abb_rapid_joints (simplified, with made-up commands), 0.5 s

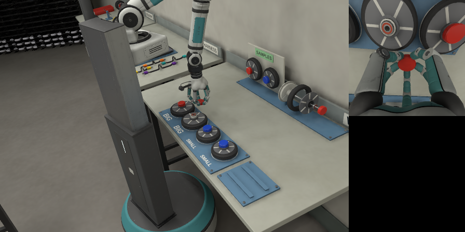R joints 35 59 136 -2 -15 -59, 274 -144 96, 0 1 -100, 90 44 0, 35, tips 0 -25 145, 24 -8 145, 15 21 145, -15 21 146, -24 -8 146. Torso joints 932. Base. Camera -650 -1320 957, 45 72 -53, 77 -61 -17
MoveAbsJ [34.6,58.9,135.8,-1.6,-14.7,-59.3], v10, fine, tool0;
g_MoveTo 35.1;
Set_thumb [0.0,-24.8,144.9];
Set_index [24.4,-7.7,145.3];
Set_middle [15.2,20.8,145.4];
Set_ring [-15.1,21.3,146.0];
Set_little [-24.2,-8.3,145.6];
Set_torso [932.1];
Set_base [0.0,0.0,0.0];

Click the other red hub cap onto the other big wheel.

MoveAbsJ [51.1,61.5,139.3,-0.1,-20.8,-77.3], v200, fine, tool0;
g_MoveTo 20.1;
Set_thumb [0.0,-1.8,131.3];
Set_index [-8.0,4.3,123.3];
Set_middle [-1.9,-8.2,123.4];
Set_ring [3.9,-9.6,121.1];
Set_little [7.8,6.8,122.6];
Set_base [-0.1,-0.1,0.0];
